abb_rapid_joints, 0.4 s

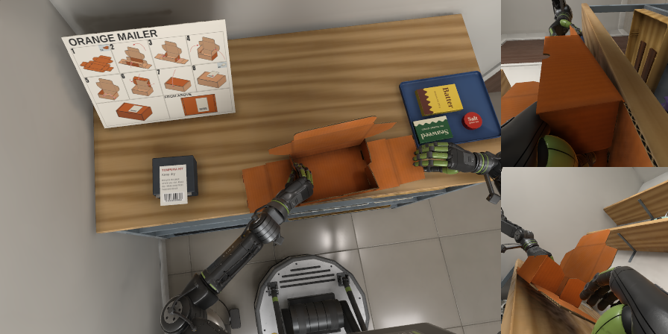R joints 38 52 -47 56 -20 82 75, 489 -285 55, 16 79 -59, 17 57 81, 54, tips 15 13 124, 21 81 125, 4 81 125, -12 82 122, -27 84 109. L joints 31 45 -56 110 28 -21 -34, 518 81 34, 83 -10 -55, -3 97 -22, 0, tips 14 -40 123, 21 -52 126, 4 -52 125, -12 -51 122, -28 -49 109. Torso joints 437. Base. Camera 309 257 1026, 24 -4 -97, -13 -99 1
T_ROB_R: MoveAbsJ [38.2,52.0,-46.9,55.6,-20.3,81.5,74.8], vmax, fine, tool0;
T_ROB_R: g_MoveTo 53.6;
T_ROB_R: Set_thumb [14.9,12.6,124.1];
T_ROB_R: Set_index [21.1,81.2,125.4];
T_ROB_R: Set_middle [4.2,81.2,125.4];
T_ROB_R: Set_ring [-12.5,81.8,121.8];
T_ROB_R: Set_little [-27.4,83.9,109.0];
T_ROB_L: MoveAbsJ [31.2,44.7,-55.7,110.5,27.5,-20.7,-33.7], vmax, fine, tool0;
T_ROB_L: g_MoveTo 0.0;
T_ROB_L: Set_thumb [14.4,-40.3,123.4];
T_ROB_L: Set_index [20.9,-51.9,125.7];
T_ROB_L: Set_middle [4.1,-51.9,125.3];
T_ROB_L: Set_ring [-12.5,-51.2,121.7];
T_ROB_L: Set_little [-27.5,-48.8,108.9];
Set_torso [436.9];
Set_base [0.0,0.0,0.0];

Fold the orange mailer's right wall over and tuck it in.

T_ROB_R: MoveAbsJ [36.2,51.8,-47.0,62.1,-20.3,75.4,75.0], vmax, fine, tool0;
T_ROB_R: Set_thumb [14.6,12.5,124.1];
T_ROB_R: Set_index [21.1,81.1,125.3];
T_ROB_R: Set_ring [-12.5,81.9,121.8];
T_ROB_R: Set_little [-27.6,83.6,109.0];
T_ROB_L: MoveAbsJ [29.6,44.2,-55.2,109.4,25.7,-19.0,-34.2], vmax, fine, tool0;
T_ROB_L: Set_thumb [18.7,-74.4,104.5];
T_ROB_L: Set_index [19.0,-27.6,112.8];
T_ROB_L: Set_middle [4.7,-43.9,121.1];
T_ROB_L: Set_ring [-11.0,-42.6,117.1];
T_ROB_L: Set_little [-25.6,-47.7,108.2];
